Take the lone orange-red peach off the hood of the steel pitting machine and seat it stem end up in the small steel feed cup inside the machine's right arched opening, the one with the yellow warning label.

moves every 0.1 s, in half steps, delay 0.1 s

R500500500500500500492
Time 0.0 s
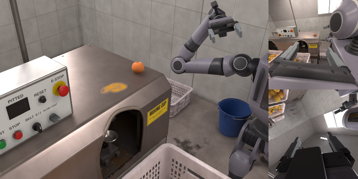C533 R594615521498507400597475496094e560674575 L654615442416507553553526581094e729671385

R490500501506496506500
R473500503517488517500
R454500508530478532500
R438500511542472540500
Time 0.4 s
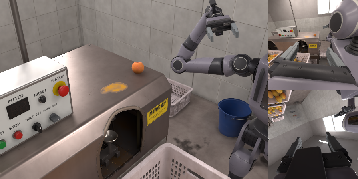C533 R590615522503515401599484500086e560673575 L654615442416507553553526581094e729671385

R428502513548468547500
R423506516550466550500
R419512518548466551500
R420516520548468551500
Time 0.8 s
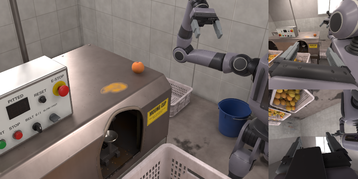C533 R575616525514551415596514524086e562661582 L654615442416507553553526581094e729671385

R439512513539474539500
R464508506526484525500e525446523
R479506505511492513500e525470523
R484504508506496511500e522482520
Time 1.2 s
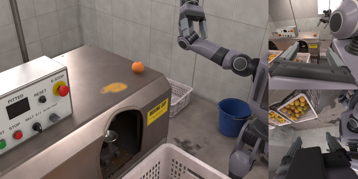C533 R564618527512573432585528545086e567646588 L654615442416507553553526581094e729671385

R486506507507496508500e518482515
R486506503509496507500e514482510
R486504503509496507500
R484504503509496507500
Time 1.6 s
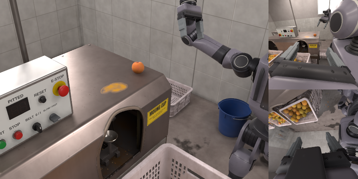C533 R561619528510576436582530549086e571642592 L654615442416507553553526581094e729671385

R486504503510494509500
R486504503508494510500
R487504505507494508500e513482506
R485504505507496508500e515478505
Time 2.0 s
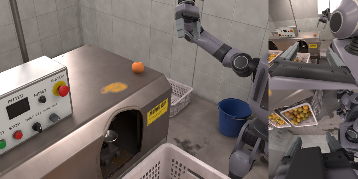C533 R557620529507581442577532555086e573638592 L654615442416507553553526581094e729671385

R468510507517490517500e525460506
R441522512533478535500e541430502
R420532520546470545500e550414497
R411538523550468550500e549418489
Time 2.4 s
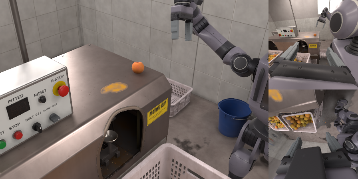C533 R548624531498591458564534569086e579629594 L654615442416507553553526581094e729671385

R408540522550466550500e545428484
R404546523552466552500e529452486
R408546522550468550500e506484494
R409550519549468549500
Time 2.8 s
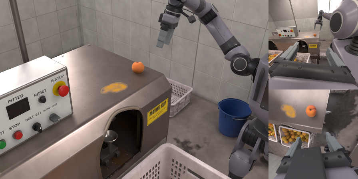C533 R529633536470595489533521592086e587614591 L654615442416507553553526581094e729671385

R422544515542472542500
R442532510530478532500
R466518506518488521500
R485508501
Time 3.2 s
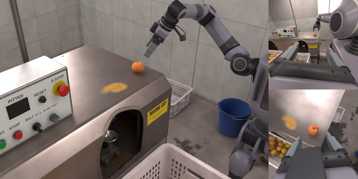C533 R514641538447584505512501599086e586616591 L654615442416507553553526581094e729671385

R497502499501498504500
R499500498
R500500500
R496508499499502503488
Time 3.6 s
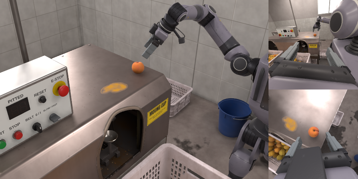C533 R513641538444583506510500600086e586617591 L654615442416507553553526581094e729671385

R489520500496504506500
R479536501491508512500
R469548502490510519500
R466554501490510520500
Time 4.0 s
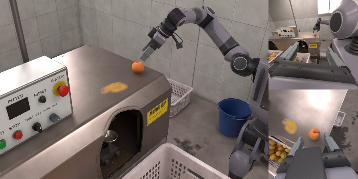C533 R510647539439579504514505599074e585619593 L654615442416507553553526581094e729671385

R468554501490508520500
R473546503491508516500
R482532502493506511500
R488520502496504508500
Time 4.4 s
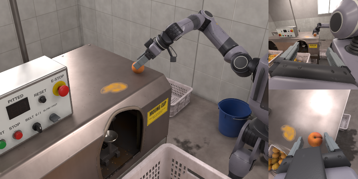C533 R504657539430571503518514597074e585625596 L654615442416507553553526581094e729671385

R494510502
R498506501500500500472
hold
R498502501
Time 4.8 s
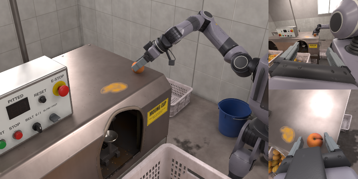C533 R503660539428570503519516597074e585625596 L654615442416507553553526581094e729671385

hold
hold
hold
hold
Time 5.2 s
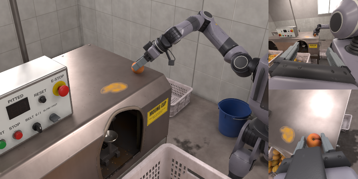C533 R503660539429570502519516597052e585626596 L654615442416507553553526581094e729671385

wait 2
Re495514504
R500502500500500500492e486538509
Re477554508
R502504499e473558503
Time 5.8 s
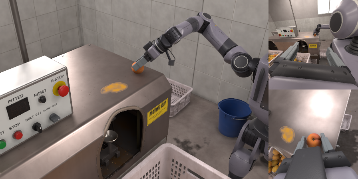C533 R503659539428570502519516597052e583629597 L654615442416507553553526581094e729671385

Re475556500
Re478548497
R499506498e479544495
R499506498501500497500e481538494
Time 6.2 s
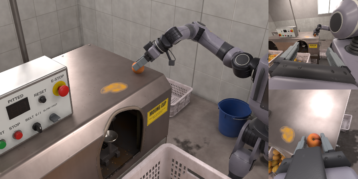C533 R503659539428569503519516597051e579640598 L654615442416507553553526581094e729671385

Re483534493
Re488530496
Re490526497
R499508498e487526492
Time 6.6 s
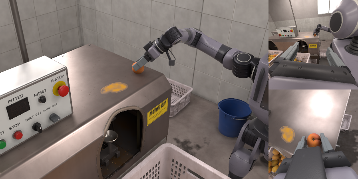C533 R503659539428569503519516597050e575647596 L654615442416507553553526581094e729671385

Re490524495
Re490522495
hold
R499508498499498496500e492516496
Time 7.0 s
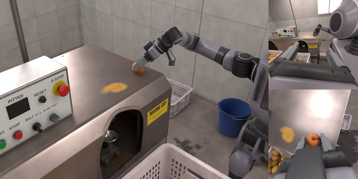C533 R503659539427569503519516597050e573652595 L654615442416507553553526581094e729671385

Re494520494 Le498500501
hold
R501508497e494514494 Le500500500
Re495516493
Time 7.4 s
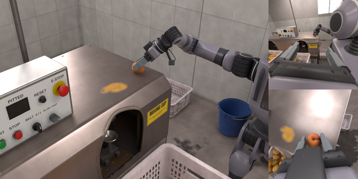C533 R503659539428569502519516597050e572655594 L654615442416507553553526581094e729671385

Re493516492 Le500498500
R499508498
R500492489
R500472477501500497500
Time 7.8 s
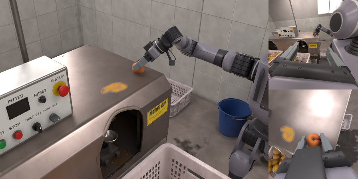C533 R503658539428569502519516597050e571658593 L654615442416507553553526581094e729671385

R504454456503506501500
R508450438505512502500
R510466420508518506500e450446424
R512484409511524507500
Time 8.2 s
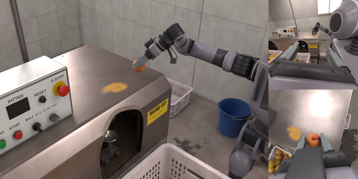C533 R504651530428569506522514596050e563652584 L654615442416507553553526581094e729671385

R514492408513526508500
R514498408512526504500
R514498406511524507500
R514494406512526509500
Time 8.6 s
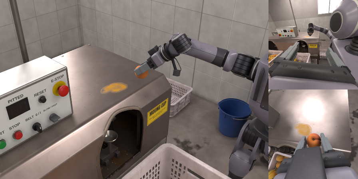C533 R507650511428565525539507592050e554639564 L654615442416507553553526581094e729671385

R514504406511526507500e511416380
R509514404509524507500e520432370
R501528406509520507500e523460371
R495542413508518506500e518494377
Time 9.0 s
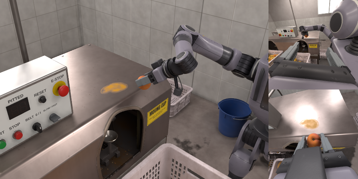C533 R509651491432559544556503583050e556622539 L654615442416507553553526581094e729671385

R486560424505514502500
R479576433503508503500
R471586447503504501500
R468590458
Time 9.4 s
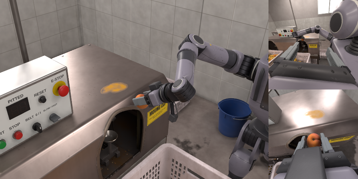C533 R507663475436555554565500576050e558625515 L654615442416507553553526581094e729671385

R467590465
R468588469
R474572475
R481552483500498500500
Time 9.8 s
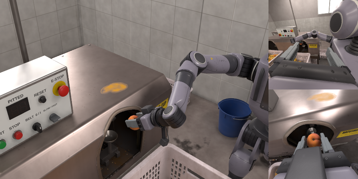C533 R500682467437554555566500575050e559637503 L654615442416507553553526581094e729671385

R488528491
hold
R499502498
R500500500
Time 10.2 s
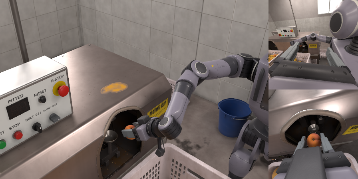C533 R498690464437554555565500576050e561643499 L654615442416507553553526581094e729671385

hold
R489508510
R474520522
R455538535
R442550546
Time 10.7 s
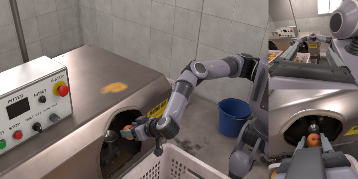C533 R495692466437555555565500576050e560644500 L654615442416507553553526581094e729671385

R436552552
R435548555
R440538551
R444532547
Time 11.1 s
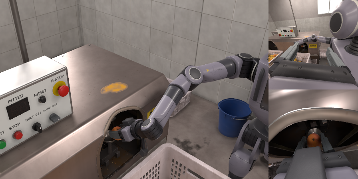C533 R482702477437555555566500575050e557652503 L654615442416507553553526581094e729671385

R458528536
R474528522
R490520508
R498510501
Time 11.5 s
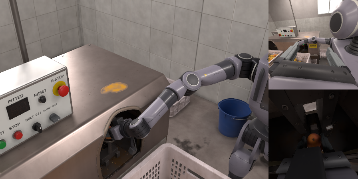C533 R473709485437555555566500576050e557659504 L654615442416507553553526581094e729671385

hold
hold
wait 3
R501498497
hold
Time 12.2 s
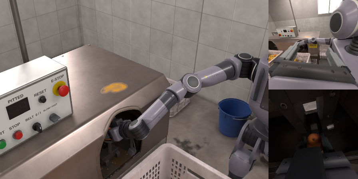C533 R472710485437555555565500576050e557660503 L654615442416507553553526581094e729671385

hold
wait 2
R503504503
R506508504
R503508503
